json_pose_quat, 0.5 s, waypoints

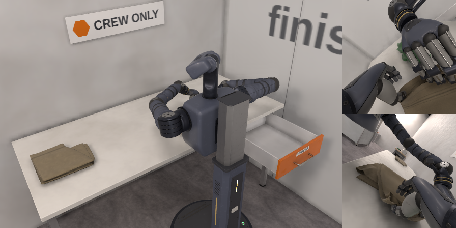R 402 -265 854, 4 41 -91, 9 91 41, 34, tips 15 22 125, 21 71 126, 4 72 125, -13 72 121, -28 74 109. L 529 -288 851, 1 -18 -98, -5 98 -18, 34, tips 15 -23 124, 21 -71 125, 4 -71 125, -13 -72 121, -28 -74 109. Base. Camera -930 855 1877, 72 -46 -51, -56 -83 -4
{"right": {"position": [0.402, -0.265, 0.854], "rotation": [0.010, 0.048, 0.977, 0.209], "gripper": 0.034, "thumb": [0.015, 0.022, 0.125], "index": [0.021, 0.071, 0.126], "middle": [0.004, 0.072, 0.125], "ring": [-0.013, 0.072, 0.121], "little": [-0.028, 0.074, 0.109]}, "left": {"position": [0.529, -0.288, 0.851], "rotation": [0.003, -0.026, 0.996, -0.089], "gripper": 0.034, "thumb": [0.015, -0.023, 0.124], "index": [0.021, -0.071, 0.125], "middle": [0.004, -0.071, 0.125], "ring": [-0.013, -0.072, 0.121], "little": [-0.028, -0.074, 0.109]}, "base": [0.000, 0.000, 0.000]}

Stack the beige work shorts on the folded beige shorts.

{"right": {"position": [0.394, -0.271, 0.902], "rotation": [0.012, 0.101, 0.984, 0.145], "gripper": 0.045, "thumb": [0.015, 0.016, 0.125], "index": [0.021, 0.078, 0.126], "middle": [0.004, 0.078, 0.126], "ring": [-0.013, 0.078, 0.121], "little": [-0.028, 0.081, 0.109]}, "left": {"position": [0.527, -0.281, 0.900], "rotation": [0.006, -0.047, 0.994, -0.101], "gripper": 0.047, "thumb": [0.015, -0.015, 0.124], "index": [0.021, -0.078, 0.125], "middle": [0.004, -0.078, 0.125], "ring": [-0.013, -0.079, 0.121], "little": [-0.028, -0.081, 0.109]}}
